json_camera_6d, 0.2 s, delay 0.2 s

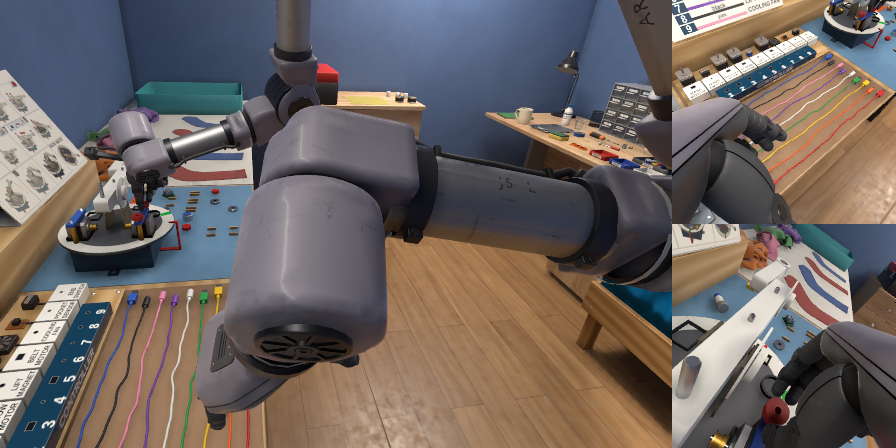R -454 -55 971, -15 86 48, -19 -51 84, 25, tips 14 25 124, 22 65 125, 5 65 125, -11 40 64, -27 38 58. L -45 130 393, 34 52 79, 94 -15 -30, 96, tips 15 12 123, 26 -105 124, 5 -106 125, -16 -106 122, -40 -102 103. Base. Camera 568, 5 -89 -46
{"right": {"position": [-0.454, -0.055, 0.971], "rotation": [-0.969, -0.037, -0.243, -0.191, -0.506, 0.841], "gripper": 0.025, "thumb": [0.014, 0.025, 0.124], "index": [0.022, 0.065, 0.125], "middle": [0.005, 0.065, 0.125], "ring": [-0.011, 0.040, 0.064], "little": [-0.027, 0.038, 0.058]}, "left": {"position": [-0.045, 0.130, 0.393], "rotation": [0.034, -0.840, 0.542, 0.941, -0.155, -0.300], "gripper": 0.096, "thumb": [0.015, 0.012, 0.123], "index": [0.026, -0.105, 0.124], "middle": [0.005, -0.106, 0.125], "ring": [-0.016, -0.106, 0.122], "little": [-0.040, -0.102, 0.103]}, "base": [0.000, 0.000, 0.000]}

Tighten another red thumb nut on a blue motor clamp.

{"right": {"position": [-0.453, -0.053, 0.972], "rotation": [-0.717, 0.209, -0.665, -0.672, -0.459, 0.581], "gripper": 0.005, "thumb": [0.016, 0.042, 0.120], "index": [0.021, 0.055, 0.123], "middle": [0.005, 0.056, 0.123], "ring": [-0.011, 0.040, 0.064], "little": [-0.027, 0.038, 0.057]}, "left": {"position": [-0.046, 0.130, 0.393], "rotation": [0.035, -0.839, 0.542, 0.942, -0.155, -0.299], "gripper": 0.096, "thumb": [0.015, 0.012, 0.123], "index": [0.026, -0.105, 0.124], "middle": [0.005, -0.106, 0.125], "ring": [-0.016, -0.106, 0.122], "little": [-0.040, -0.102, 0.103]}, "base": [0.000, 0.000, 0.000]}
